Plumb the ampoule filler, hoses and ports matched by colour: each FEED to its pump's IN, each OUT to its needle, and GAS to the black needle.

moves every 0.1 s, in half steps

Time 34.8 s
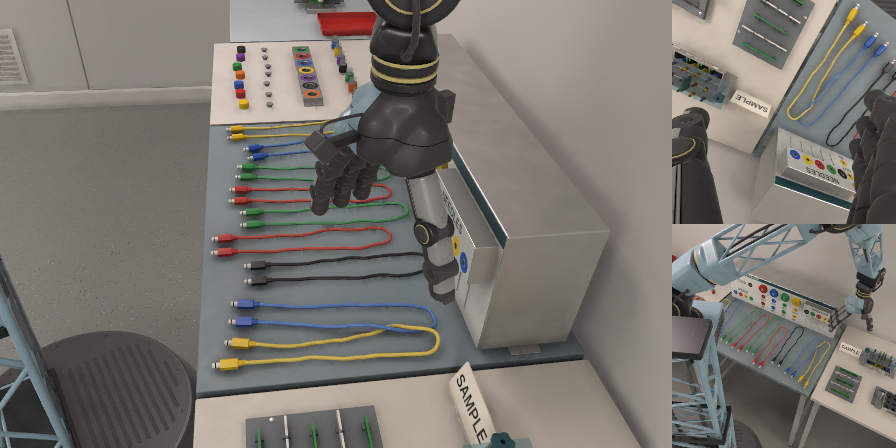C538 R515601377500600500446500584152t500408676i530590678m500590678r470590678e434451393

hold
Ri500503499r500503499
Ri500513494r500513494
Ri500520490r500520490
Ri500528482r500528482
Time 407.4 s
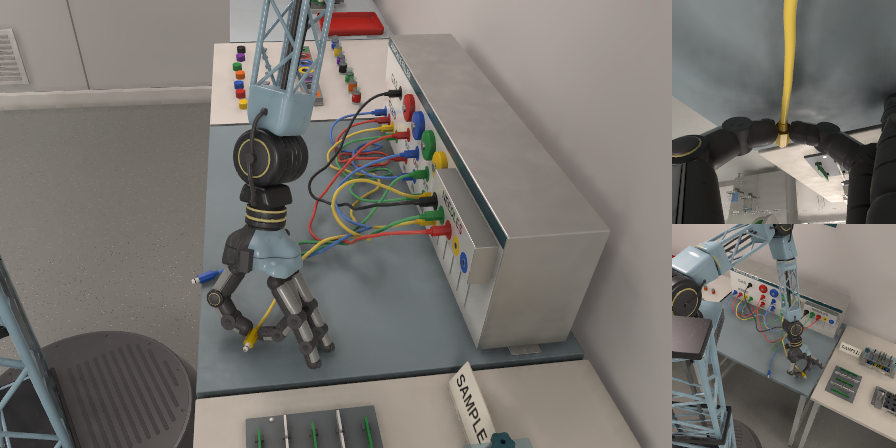C538 R472675404490591459595496469009t500482657i530606671m500514660r470605672e489504474

Rt500512493i500499500m500478487r500493504
R500490498t500516491m500473482r500497501
R498470498t500518489i500499500m500470479
R497442494500498500500t500515491i500495502m500474483r500499500
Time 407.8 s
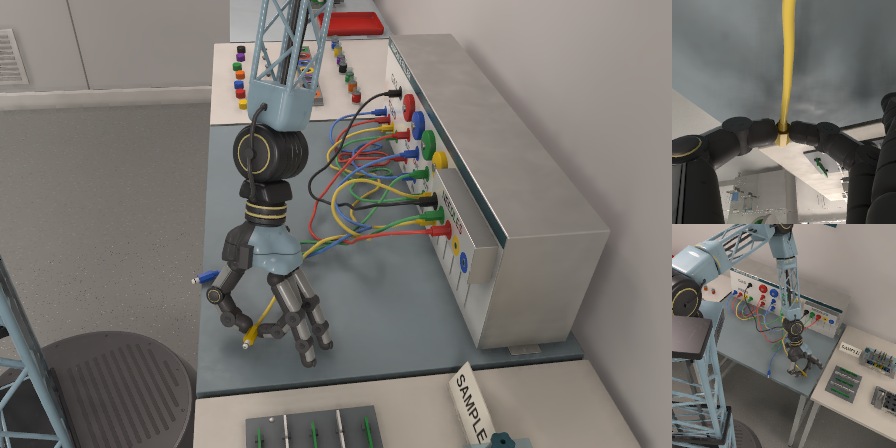C538 R472672403491591459595496469009t500482657i530604672m500514660r470599675e488501474

R496416491502496502500t500512493i500493504m500479487r500495502
R496408489509486502500t500511494i500493503m500480488
R494416491515468505500t500513492m500477485
R496426489522458506500t500516490m500474482
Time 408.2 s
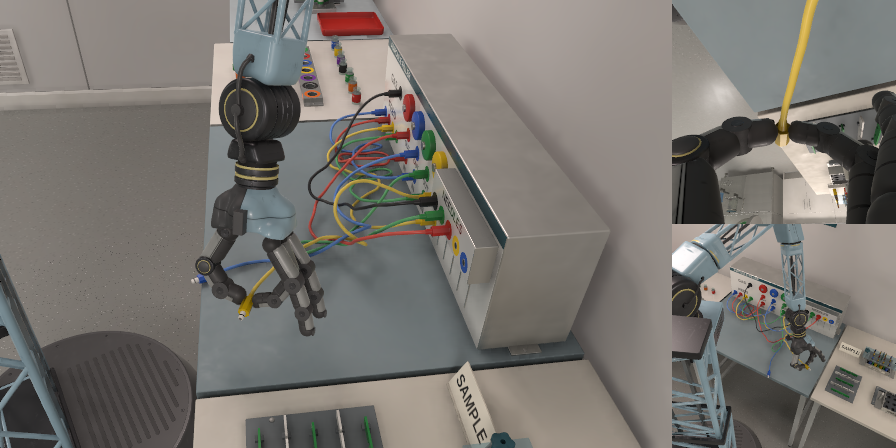C538 R471653402494593464598499481009t500482657i530596676m500514660r470594677e483480464

R500434490523456504500t500519488i500498501m500469477
R505442495521456502500t500521486m500466474
R510450498520454500500t500522485m500465472
R512454500520454500500
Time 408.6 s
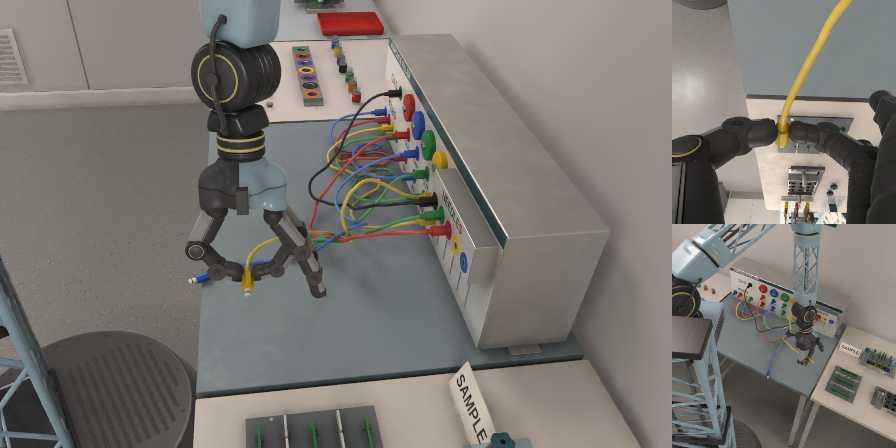C538 R472640401502597478599501516009t500482657i530595677m500514660r470594677e471460441

R518460501518456499500
R525470503516458497500
R528476507515460495500
R530476507517460493500
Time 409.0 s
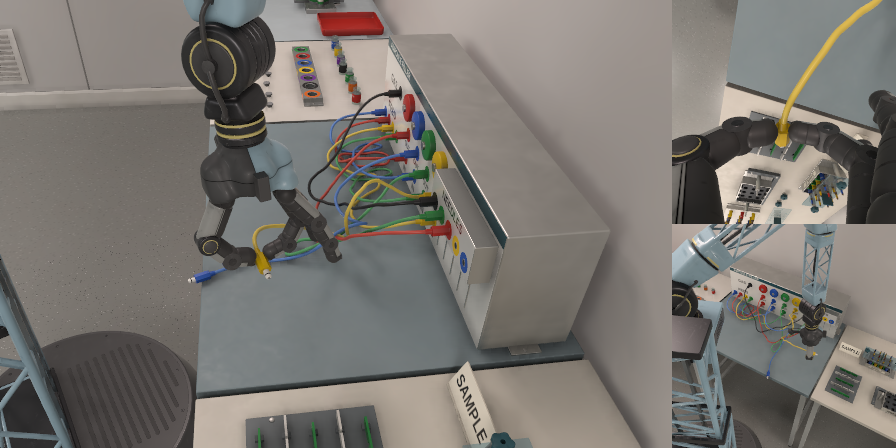C538 R477633402509599491589496546009t500482657i530594677m500514660r470594677e457450422

R534480506517458491500
R538488509514458489500
R539494513512458490500
R541494513514456487500
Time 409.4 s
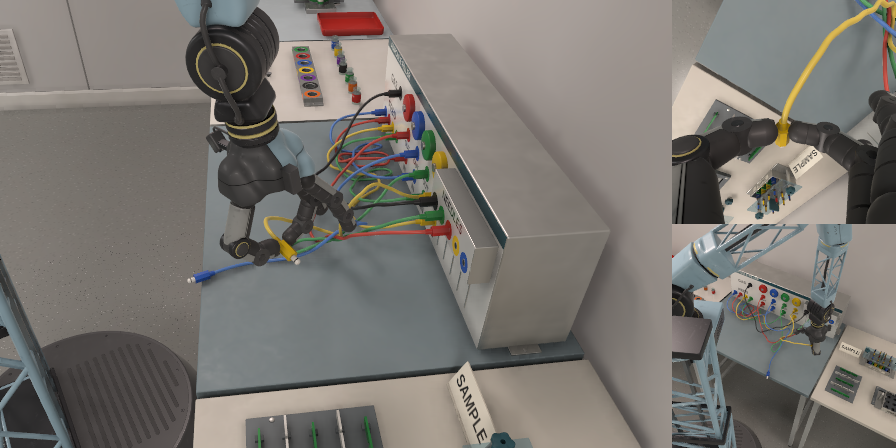C538 R485630405516599504569486571009t500482657i530594677m500514660r470594677e444450403

R545494512513452483500e425536394
R547496512512450479500e428546398
R552498517514450477500e428560398
R559498519513448473500e423576396
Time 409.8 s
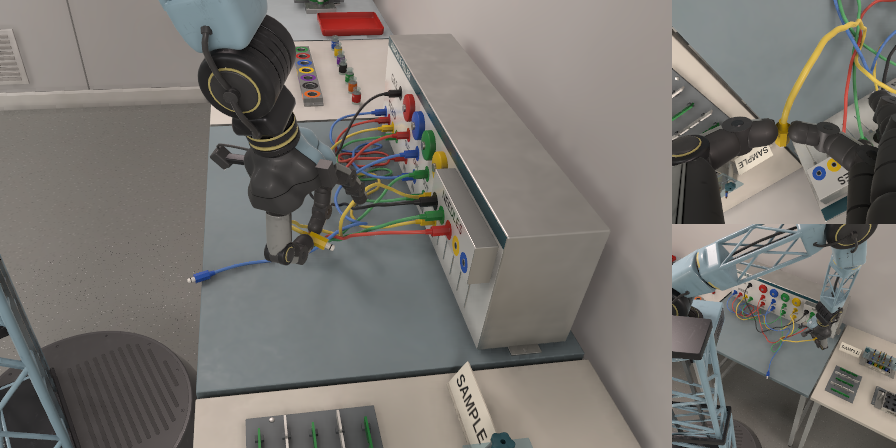C538 R493628407523596518541474588009t500482657i530594677m500514660r470594677e430458383

R563498521511444470500e419598393
R571504519510446468500e429614403
R581516521508450466500e455624425
R590528524506456466500e484626448
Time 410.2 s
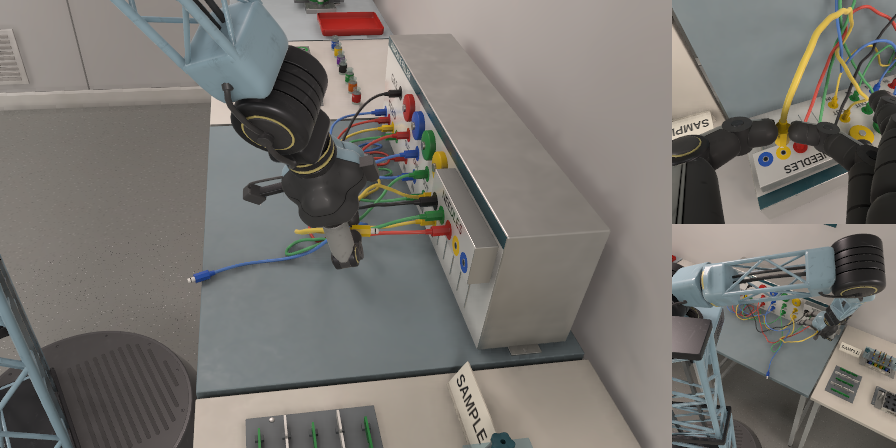C538 R510629413532587538491463593009t500482657i530594677m500514660r470594677e418480365

R586544523504474477500e525606481
R573556519504492491500e548580505
R552554517502500498500e545560512
R530540509e528544507
